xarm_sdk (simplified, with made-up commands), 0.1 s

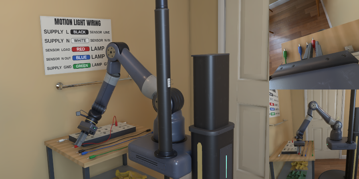R 491 232 38, -1 64 -76, 100 0 -1, 12. Base. Camera -751 886 516, 75 -64 -15, -65 -76 -4
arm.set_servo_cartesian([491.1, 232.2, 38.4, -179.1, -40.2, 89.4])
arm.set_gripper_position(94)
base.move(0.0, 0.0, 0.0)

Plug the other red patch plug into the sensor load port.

arm.set_servo_cartesian([499.7, 225.7, 62.7, -179.5, -31.5, 89.6])
arm.set_gripper_position(0)
